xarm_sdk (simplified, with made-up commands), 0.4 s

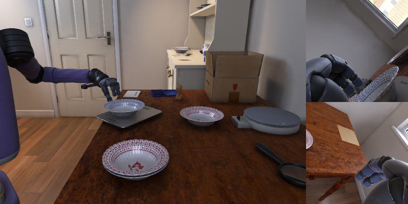R 407 73 291, 0 0 -100, 100 0 0, 83, tips 17 -11 104, 26 92 107, 7 92 107. L 258 549 70, 70 -6 -71, -70 6 -71, 49, tips 17 -6 105, 26 -71 106, 7 -71 106. Camera 1003 60 331, -69 66 -31, 69 72 0
right.set_servo_cartesian([407.2, 73.4, 290.7, -179.8, 0.1, 90.0])
right.set_gripper_position(850)
right.move_thumb(16.7, -10.8, 104.2)
right.move_index(26.3, 91.7, 106.6)
right.move_middle(7.2, 91.7, 106.6)
left.set_servo_cartesian([257.8, 549.4, 70.2, -135.0, -0.2, -94.7])
left.set_gripper_position(506)
left.move_thumb(16.9, -6.4, 105.2)
left.move_index(26.3, -71.2, 106.3)
left.move_middle(7.2, -71.2, 106.3)

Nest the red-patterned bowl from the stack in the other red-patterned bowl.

right.set_servo_cartesian([407.1, 73.3, 290.9, -179.9, 0.1, 90.0])
left.set_servo_cartesian([292.1, 533.3, 115.3, -143.0, 0.2, -97.7])
left.set_gripper_position(492)
left.move_thumb(17.0, -8.5, 105.8)
left.move_index(26.3, -71.1, 105.9)
left.move_middle(7.2, -72.1, 105.9)
